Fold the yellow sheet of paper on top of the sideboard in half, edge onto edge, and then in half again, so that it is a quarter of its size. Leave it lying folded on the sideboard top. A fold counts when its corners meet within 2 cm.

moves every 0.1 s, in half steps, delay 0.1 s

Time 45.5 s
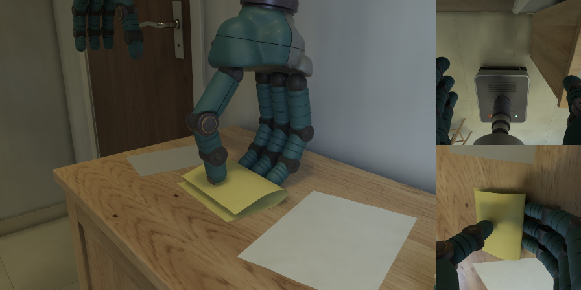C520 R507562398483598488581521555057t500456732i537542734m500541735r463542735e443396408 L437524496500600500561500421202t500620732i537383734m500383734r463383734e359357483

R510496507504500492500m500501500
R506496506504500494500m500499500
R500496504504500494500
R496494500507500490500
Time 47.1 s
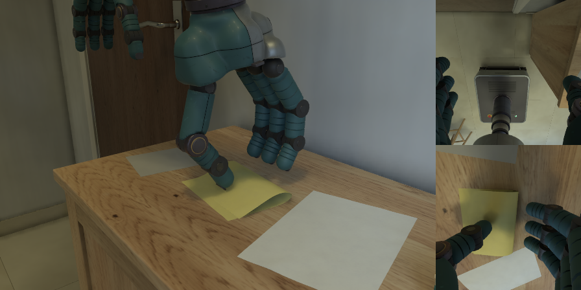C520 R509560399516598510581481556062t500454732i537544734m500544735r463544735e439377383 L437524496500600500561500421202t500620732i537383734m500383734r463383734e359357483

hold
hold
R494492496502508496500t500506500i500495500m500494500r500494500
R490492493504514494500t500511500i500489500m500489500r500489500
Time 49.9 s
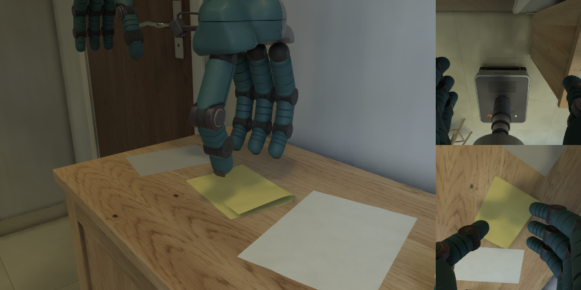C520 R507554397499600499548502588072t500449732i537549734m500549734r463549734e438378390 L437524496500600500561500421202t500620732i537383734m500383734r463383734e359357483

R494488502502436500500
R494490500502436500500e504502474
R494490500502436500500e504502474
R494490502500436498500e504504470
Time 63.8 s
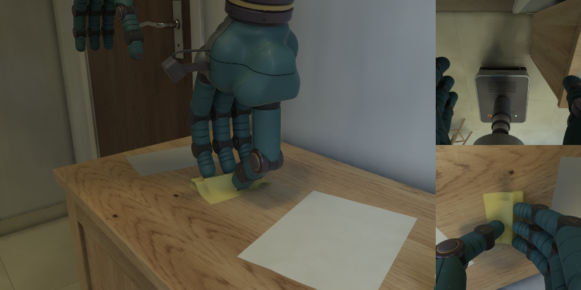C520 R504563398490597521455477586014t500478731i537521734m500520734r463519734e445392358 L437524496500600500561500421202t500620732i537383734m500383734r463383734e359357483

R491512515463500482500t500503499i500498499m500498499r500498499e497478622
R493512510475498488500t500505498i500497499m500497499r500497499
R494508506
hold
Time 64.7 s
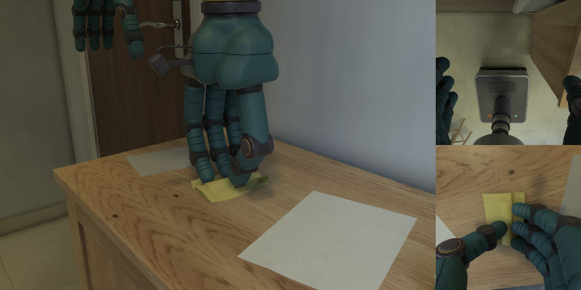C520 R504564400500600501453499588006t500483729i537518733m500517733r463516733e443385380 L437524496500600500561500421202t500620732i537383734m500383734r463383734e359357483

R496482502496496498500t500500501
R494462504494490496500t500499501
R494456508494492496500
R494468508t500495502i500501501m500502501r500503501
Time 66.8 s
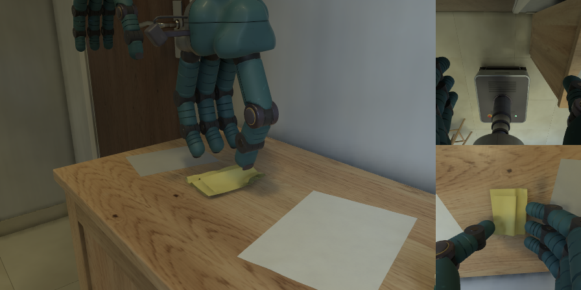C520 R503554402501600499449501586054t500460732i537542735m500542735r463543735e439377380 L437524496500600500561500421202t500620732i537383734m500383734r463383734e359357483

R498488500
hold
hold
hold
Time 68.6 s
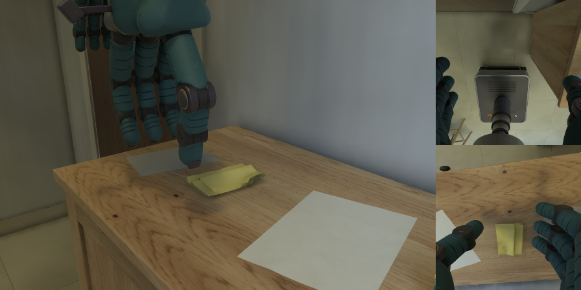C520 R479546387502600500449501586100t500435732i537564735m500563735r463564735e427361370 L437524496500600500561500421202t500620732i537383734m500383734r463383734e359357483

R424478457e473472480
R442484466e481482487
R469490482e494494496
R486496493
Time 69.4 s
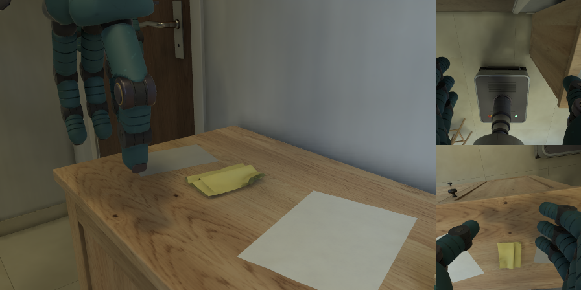C520 R465542378500600500449500586109t500430732i537567735m500568734r463568735e420353365 L437524496500600500561500421202t500620732i537383734m500383734r463383734e359357483

R508498508t500505500i500495500m500494501r500495500
R525502526t500511500i500489500m500489501r500489500
R544506543t500512500i500488500m500488500r500488500
R557508554t500512500i500488500m500488500r500488500
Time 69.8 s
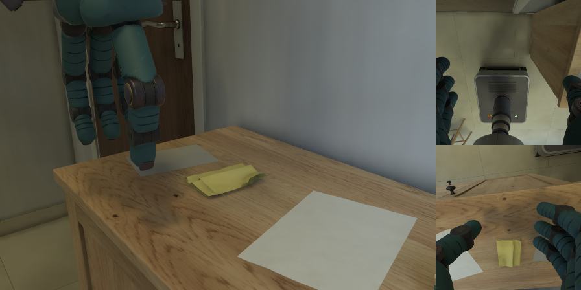C520 R468543381500600500449500586096t500436732i537560735m500560735r463561735e421354366 L437524496500600500561500421202t500620732i537383734m500383734r463383734e359357483

R563510558t500512500i500488500m500488500r500488500
R563510560500498498500t500512500i500487500m500488500r500487500
R561512560t500513500i500487500m500487500r500487500
R563512558t500513499i500487499m500487499r500487499
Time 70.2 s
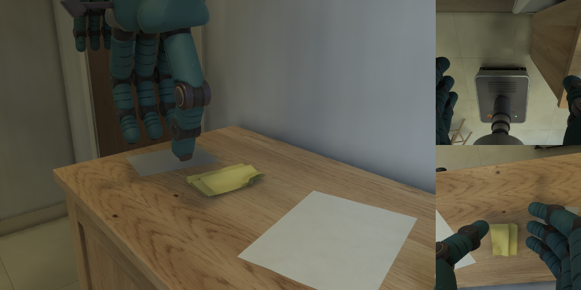C520 R481546393499600499448500586067t500450732i537545735m500546735r463546735e428361373 L437524496500600500561500421202t500620732i537383734m500383734r463383734e359357483

R559522554t500513500i500487500m500487500r500487500
R555536549502498498500t500513500i500487500m500487500r500487500
R542542539t500511500i500495500m500495500r500495500e536556532
R527536522t500506500i500495500m500495500r500495500e527544526
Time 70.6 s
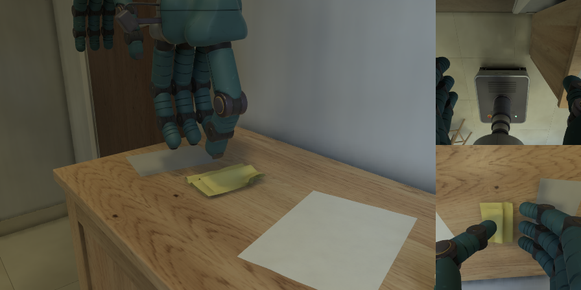C520 R493552404498600499447500585036t500465732i537530735m500530735r463530735e435371380 L437524496500600500561500421202t500620732i537383734m500383734r463383734e359357482

R511520511t500502499i500498499m500498499r500498499e515526515
R502506502t500503499i500496499m500496499r500496499e506512504
Rt500502500i500499500m500499500r500499500e502504500
Rt500504499i500498500m500499500r500498500
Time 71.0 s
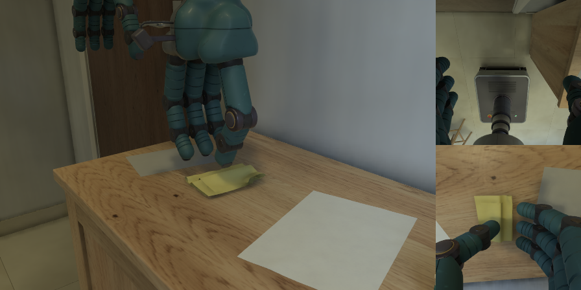C520 R496557407499600500447500585028t500470731i537527734m500526734r463527734e438376383 L437524496500600500561500421202t500620732i537383734m500383734r463383734e359357482

R498496500500500498500t500506498i500498499m500498499r500498499
R498506500t500499500i500501500m500501500r500500501
R496522500i500501500m500501500r500501500
R496532500m500501501
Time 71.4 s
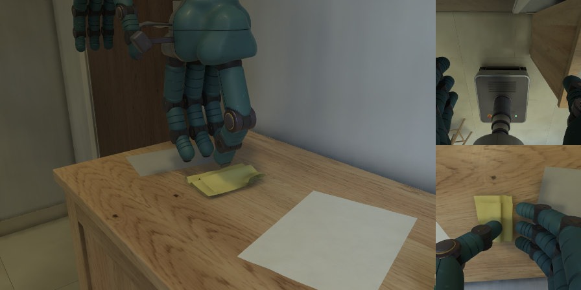C520 R496558407500600500447500585025t500473731i537526734m500526734r463526735e438376383 L437524496500600500561500421202t500620732i537383734m500383734r463383734e359357483

R498526500
R498512500
R496502500
hold
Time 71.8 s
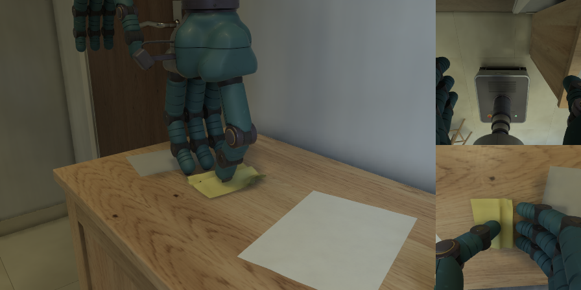C520 R496563407500600500447500585028t500471731i537526734m500527735r463527734e441381384 L437524496500600500561500421202t500620732i537383734m500383734r463383734e359357482

hold
hold
R493496510t500504501i500496501m500494500r500495501
R487496517t500510501i500490501m500489500r500490501
R485496523t500501500i500500501m500499500r500500499
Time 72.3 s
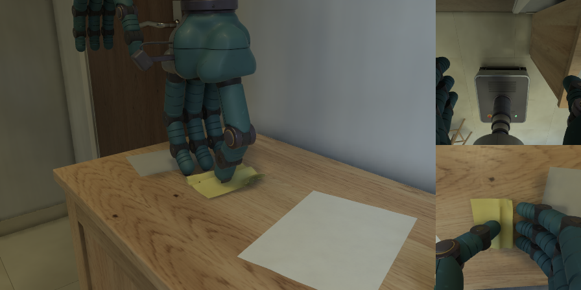C520 R496564407500600500447500585026t500471732i537526734m500526735r463526734e441381385 L437524496500600500561500421202t500620732i537383734m500383734r463383734e359357483

R487496519t500505499i500497499m500497499r500497499
R489496515t500505500i500495500m500496500r500495500
R491496510t500505500m500495500r500496500
Rt500504500i500495500r500495500
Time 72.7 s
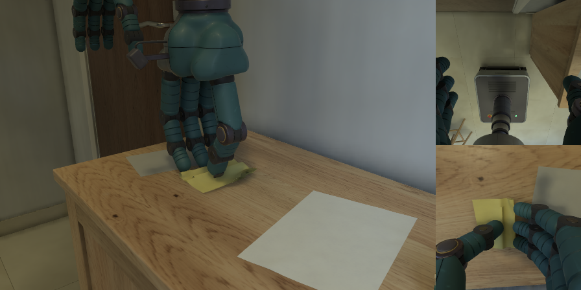C520 R494563411500600500447500585014t500477732i537520735m500520734r463520734e440380388 L437524496500600500561500421202t500620732i537383734m500383734r463383734e359357482

Rt500504498m500498499r500498499
Rt500507498i500496498m500497499r500496499
Rt500508497i500495498m500496499r500496499
Ri500496498r500496499
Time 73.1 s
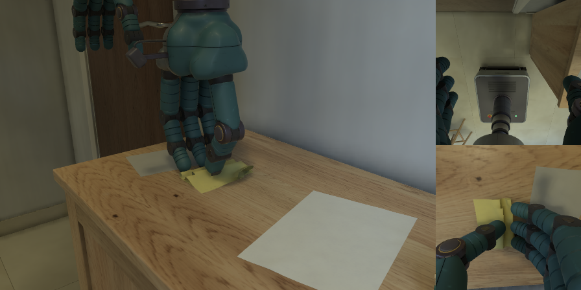C520 R493563412500600500447500585007t500481731i537516735m500516734r463517734e440380388 L437524496500600500561500421202t500620732i537383734m500383734r463383734e359357482

hold
Rt500502500
Rt500500501r500499500
R496494504t500493502i500506501m500506501r500505501
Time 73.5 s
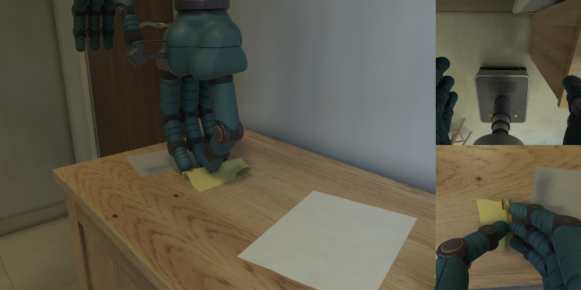C520 R493563412500600500447500585000t500486730i537513733m500513734r463515734e440380388 L437524496500600500561500421202t500620732i537383734m500383734r463383734e359357483

R494488508t500472504i500527503m500527503r500526503
R492476508t500458503i500539503m500538502r500538502
R494462506t500455500i500542500m500542500r500543499
R488446495t500468499r500529498
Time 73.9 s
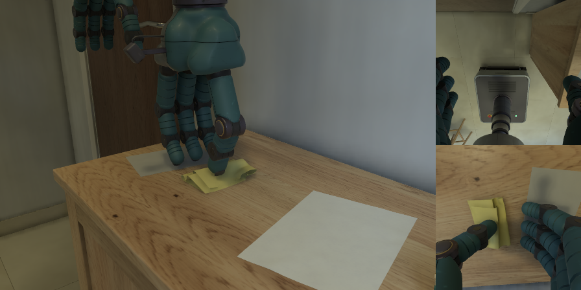C520 R492561412500600500447500585059t500456734i537543737m500543736r463544737e439378388 L437524496500600500561500421202t500620732i537383734m500383734r463383734e359357482

R479432485t500480498i500518498m500518498r500518498
R458432463m500509499
R439444446r500503500
R424462433
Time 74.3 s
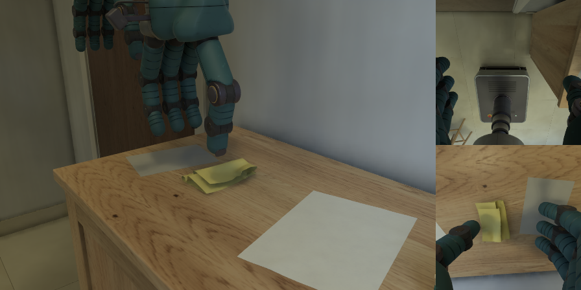C520 R487548408501600500447500585108t500431732i537567734m500567735r463568734e432368384 L437524496500600500561500421202t500620732i537383734m500383734r463383734e359357482

R418472429
R418478429
R418480427
R426482435
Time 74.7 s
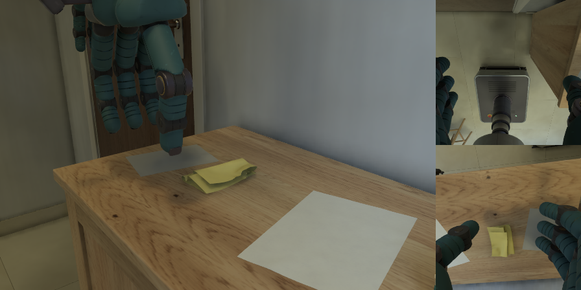C520 R471543393502600501447500585110t500429732i537567734m500568735r463568735e424357375 L437524496499600500561500421202t500620732i537383734m500383734r463383734e359357483

R439484448
R460488466
hold
R496496498
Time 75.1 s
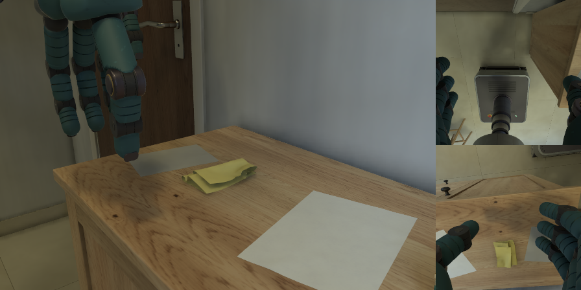C520 R461541383501600501447500585110t500429732i537567734m500568735r463568735e418350367 L437524496500600500561500421202t500620732i537383734m500383734r463383734e359357483

hold
hold
hold
R522500503496498502500t500503500i500497500m500497500r500497500
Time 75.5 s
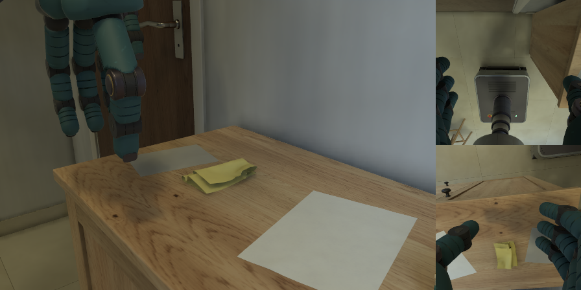C520 R461541384500600500447500585110t500429732i537567734m500568735r463568735e418351367 L437524496500600500561500421202t500620732i537383734m500383734r463383734e359357483

R550504505494496506500t500509500i500491500m500491500r500491500e533530524
R574508508492494508500t500512500i500488500m500488500r500488500
R584510507492494508500t500512500i500488500m500488500r500488500
R588508505490494507500t500512500i500488500m500488500r500488500
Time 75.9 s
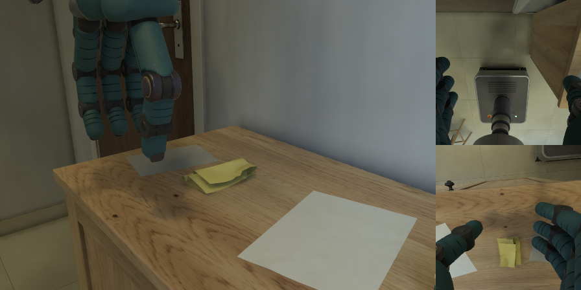C520 R472543385496600496445501583092t500438732i537558734m500558735r463558735e423356371 L437524496500600500561500421202t500620732i537383734m500383734r463383734e359357483

R588508505490494507500t500512500i500488500m500488500r500488500
R588510507490494505500t500512500i500488500m500488500r500488500
R588514509490494503500t500512500i500489500m500488500r500488500
R583522513492494502500t500502500i500499500m500499500r500498500
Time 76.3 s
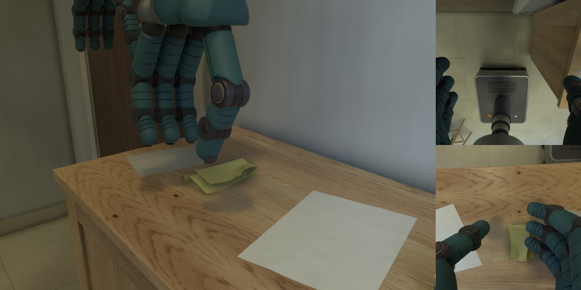C520 R493546386488598488440503580060t500453732i537542734m500542735r463542735e435371377 L437524496500600500561500421202t500620732i537383734m500383734r463383734e359357482

R573528514492494502500t500509498i500496499m500496499r500495499
R551530515t500504500i500497500m500497500r500497500
R527526514t500505499i500497499m500496499r500496499
R508514506t500510498i500494499m500494499r500494499
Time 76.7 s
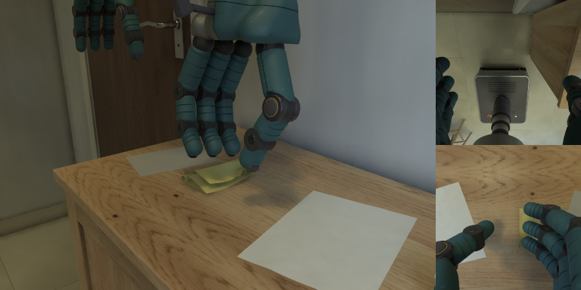C520 R504551389485598484438504579052t500459731i537539734m500539734r463538734e442383382 L437524496500600500561500421202t500620732i537383734m500383734r463383734e359357482

Rt500501500i500500501m500499500r500499500
Rt500505499i500498500m500498500r500497500
Rt500496502i500502501m500502501r500503501
R498500502
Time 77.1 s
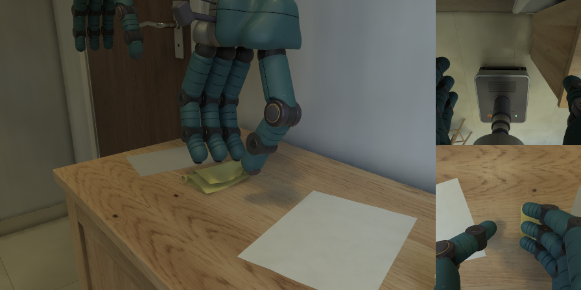C520 R505553390487598484438505579044t500464730i537537734m500536734r463535734e442384383 L437524496500600500561500421202t500620732i537383734m500383734r463383734e359357483

R502510502t500496501
R504522502r500501500
R504528502
R504526504
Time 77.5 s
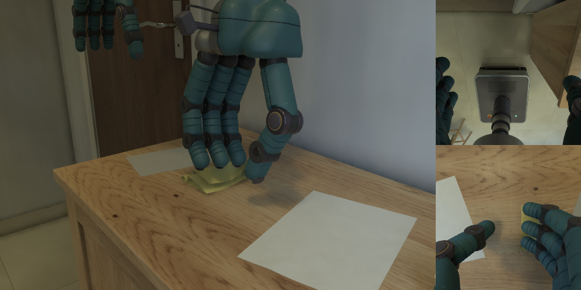C520 R505557390487598484438505579049t500460732i537538735m500537735r463538735e443386384 L437524496500600500561500421202t500620732i537383734m500383734r463383734e359357483

R506518508
R506514508
R506510506
R502508502
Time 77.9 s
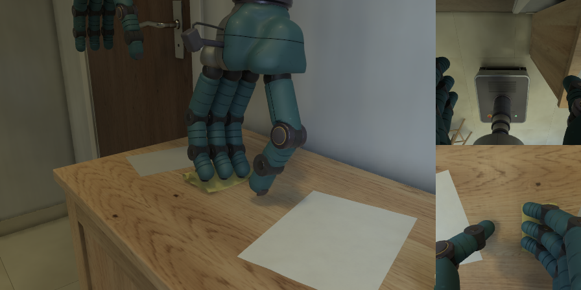C520 R507561391487598484438505579050t500459732i537538735m500537735r463538735e446391385 L437524496500600500561500421202t500620732i537383734m500383734r463383734e359357482

R498504500
hold
hold
R498486500t500494500i500506500m500506500r500508501
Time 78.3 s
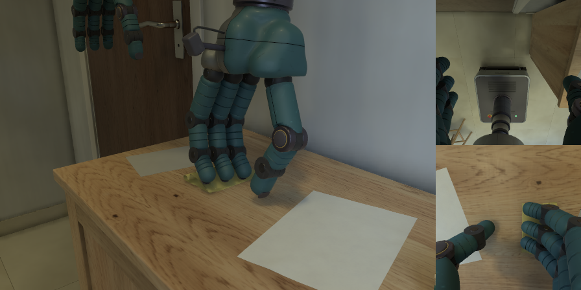C520 R507562391487598485438504578050t500459732i537538735m500537735r463537734e446392385 L437524496500600500561500421202t500620732i537383734m500383734r463383734e359357483

R496468500t500489500i500511500m500512500r500516501e493488510
R492442498t500484500i500516500m500516500r500519500e486468505
R484424493t500482500i500517500m500518500r500517500e478452495
R463420488502500498500t500481500i500518500m500518500r500516500e469434482
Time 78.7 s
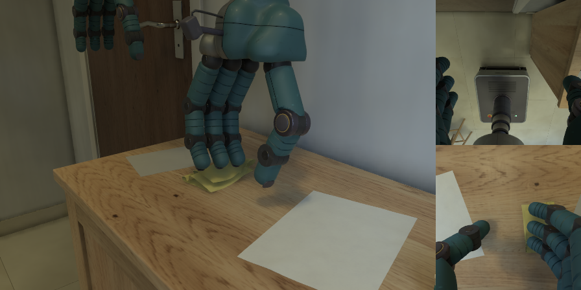C520 R507555391488598484438505579075t500447732i537551735m500551735r463553735e444388385 L437524496500600500561500421202t500620732i537383734m500383734r463383734e359357483

R439430482504500496500t500485500i500514500m500514500r500512500
R417450481508500494500
R405466480508500494500m500504500
R397478478510502497500
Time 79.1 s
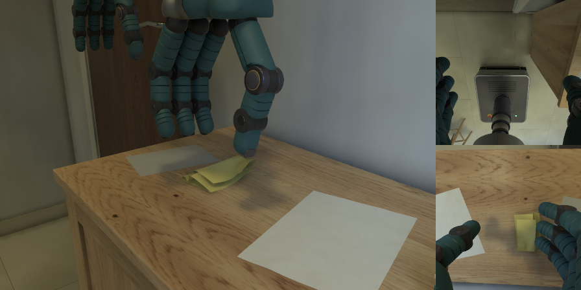C520 R494543388493599488438505579107t500431732i537567735m500567735r463567735e435370379 L437524496499600500561500421202t500620732i537383734m500383734r463383734e359357483

R397482480510502497500i500501500
R397482480510500495500
R399484482510500495500
R413484483508500496500
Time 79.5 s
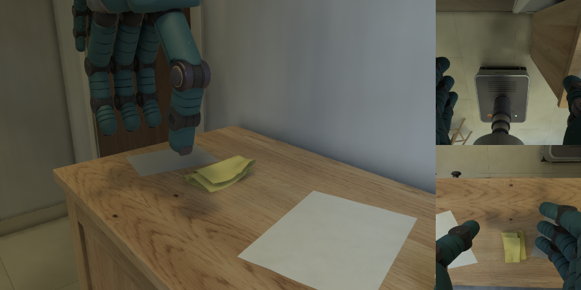C520 R474540384499600496439503579109t500430732i537567735m500567735r463567735e424356371 L437524496499600500561500421202t500620732i537383734m500383734r463383734e359357483

R433488488508500498500
R462492492
hold
hold
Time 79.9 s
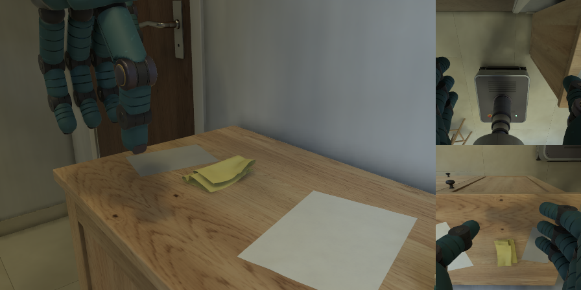C520 R462538381502600501439501579109t500430732i537567735m500567735r463567735e416349365 L437524496500600500561500421202t500620732i537383734m500383734r463383734e359357483

R500498502
hold
hold
R521500517t500506500i500494500m500495500r500494500
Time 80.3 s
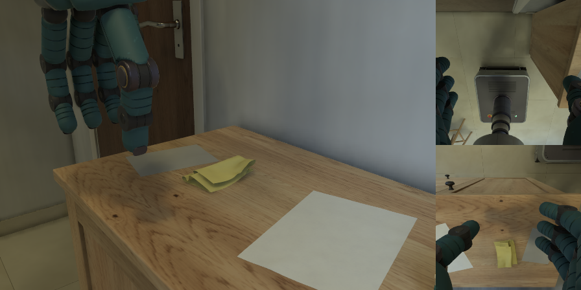C520 R463538381500600500439500579109t500430732i537567735m500567735r463567735e417350364 L437524496500600500561500421202t500620732i537383734m500383734r463383734e359357483

R546506535500498500500t500511500i500489500m500489500r500489500
R569510552500498502500t500512500i500488500m500488500r500488500
R578514561500496502500t500512500i500488500m500488500r500488500
R582514563502496500500t500512500i500488500m500488500r500488500e548550537
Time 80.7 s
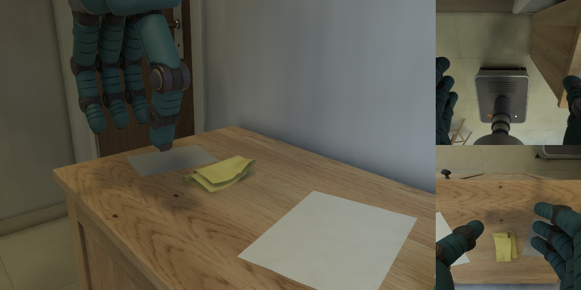C520 R473540389499600500438499578089t500440732i537557735m500557735r463557735e421354367 L437524496500600500561500421202t500620732i537383734m500383734r463383734e359357483

R580514563t500512500i500488500m500488500r500488500
R580512561502498496500t500512500i500488500m500488500r500488500
R580516561502496496500t500512500i500487500m500487500r500488500
R577528559t500512500i500487500m500487500r500488500
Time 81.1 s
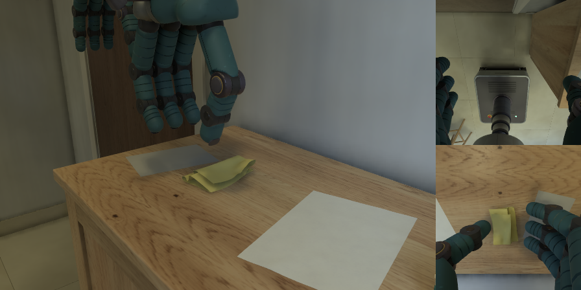C520 R490544402497600501436498577060t500454732i537542735m500542735r463542735e430364374 L437524496500600500561500421202t500620732i537383734m500383734r463383734e359357482

R569538552502498496500t500512500i500487500m500487500r500488500
R550540537t500511500i500494500m500494500r500495500
R529532522t500505500i500495500m500495500r500495500
R510516509t500501500i500499500m500498500r500499500
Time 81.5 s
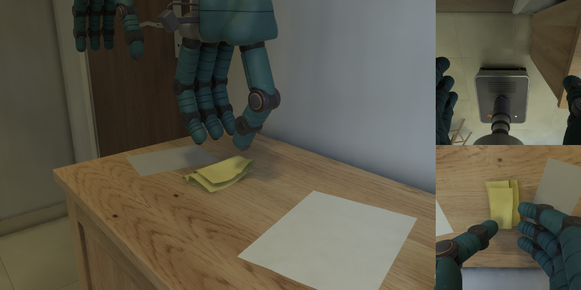C520 R503552412496600501435497576034t500467732i537529735m500530735r463531735e439378381 L437524496500600500561500421202t500620732i537383734m500383734r463383734e359357482

Rt500503499i500496499m500496499r500497499
Rt500502500i500499500m500499500r500498500
Rt500503499i500498499m500498499
Rt500505498i500498499m500498499r500498499
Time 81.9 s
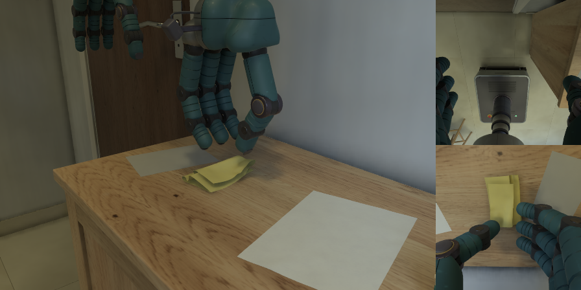C520 R504554413498600502435498576029t500470732i537527734m500527735r463528734e440379382 L437524496500600500561500421202t500620732i537383734m500383734r463383734e359357482

Rt500501500i500501500m500501500r500499500
Rt500499501m500501501
R498496498i500501501
hold
hold
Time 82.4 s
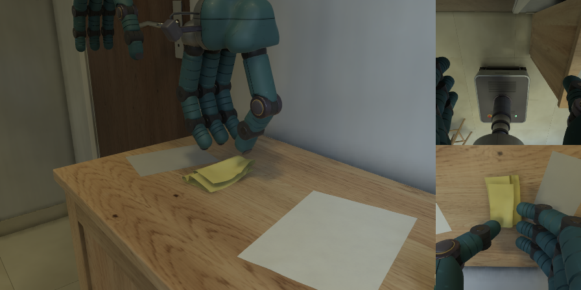C520 R504554413499600502435498576029t500470732i537527734m500527735r463527734e440379381 L437524496500600500561500421202t500620732i537383734m500383734r463383734e359357483

hold
R500514502
R502534504
R500542502
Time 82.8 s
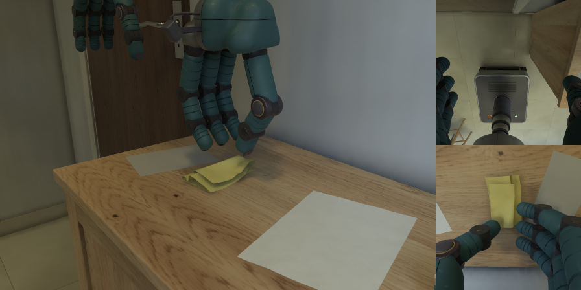C520 R504555413499600502435498576029t500470732i537527735m500527735r463527734e440380381 L437524496500600500561500421202t500620732i537383734m500383734r463383734e359357482

R500536502
R498524500
R494520500
R496510500
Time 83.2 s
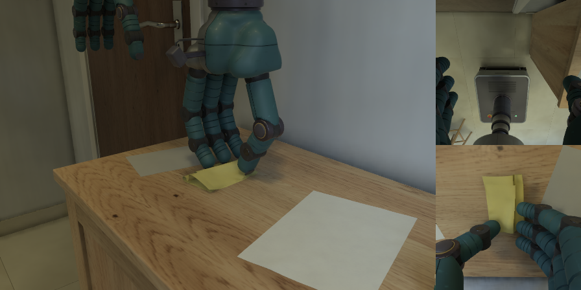C520 R505563413498600502435497576029t500470732i537526734m500527735r463527734e444387383 L437524496500600500561500421202t500620732i537383734m500383734r463383734e359357482

Ri500503501m500501500
hold
R494506500m500502500
Rt500502500i500500501m500498500r500497500
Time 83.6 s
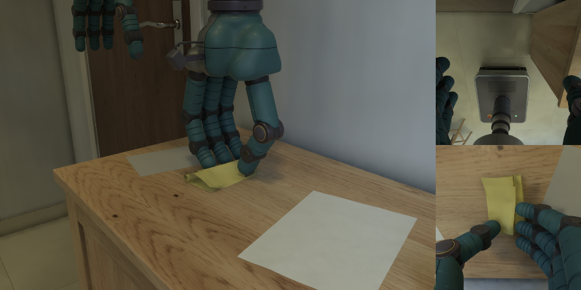C520 R505564413499600502435498576027t500471732i537525734m500526734r463527734e444387383 L437524496500600500561500421202t500620732i537383734m500383734r463383734e359357482

Rt500504500i500497501m500496500r500495500
hold
Rt500500501i500501500m500501500r500500499
Rt500505498i500498499m500498499r500498499
Rt500510497i500495499m500496499r500496499
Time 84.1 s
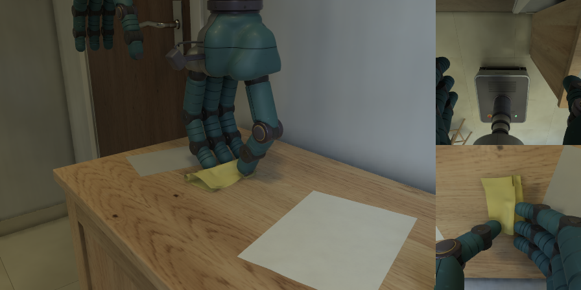C520 R505564413499600501435498576024t500472732i537524734m500524734r463523734e444387383 L437524496500600500561500421202t500620732i537383734m500383734r463383734e359357482

Rt500512496i500493499m500494499r500494499
Ri500494499m500495499
Rt500508497i500495499m500495499r500497499
R496504498t500506498i500495499
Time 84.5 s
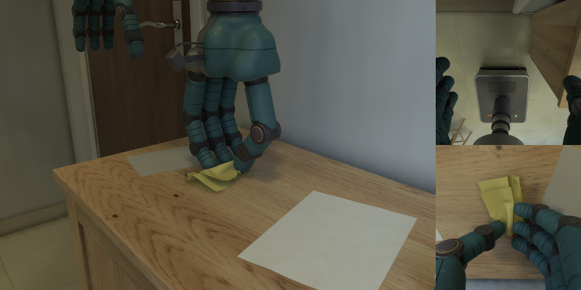C520 R505564413498600502435498576012t500480729i537521734m500520733r463517733e444387383 L437524496500600500561500421202t500620732i537383734m500383734r463383734e359357482

Rt500503499i500496499r500499500
Rt500501501i500497500m500498500r500500501
Rt500500501m500499500r500501501
R496496496t500497501i500500501m500501500r500503501
R496486496t500492502i500504501m500505501r500507501
R498470498t500489502i500507501m500508501r500510501
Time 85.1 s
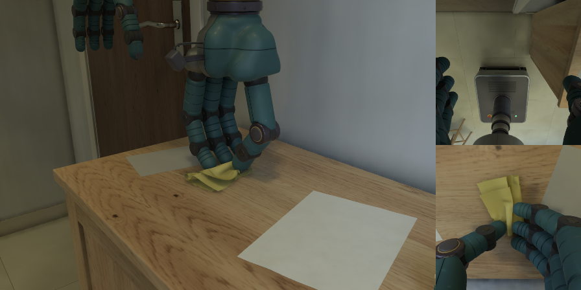C520 R504564413498600502435497576010t500481729i537520734m500519733r463518733e444387383 L437524496500600500561500421202t500620732i537383734m500383734r463383734e359357482

R496454500t500490502i500507501m500507501
R486444495t500494501i500504500
R477444487m500502500
R469450480
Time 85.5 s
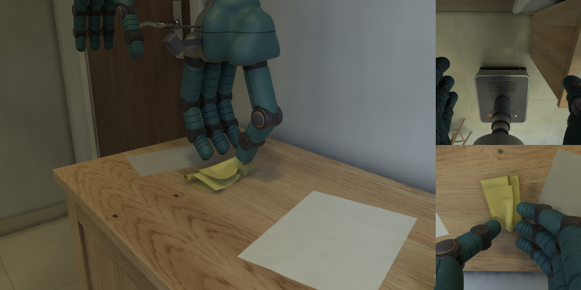C520 R504557412499600502435498576028t500471732i537527735m500527735r463527734e441381381 L437524496500600500561500421202t500620732i537383734m500383734r463383734e359357482

R467462478
R477478485
hold
hold
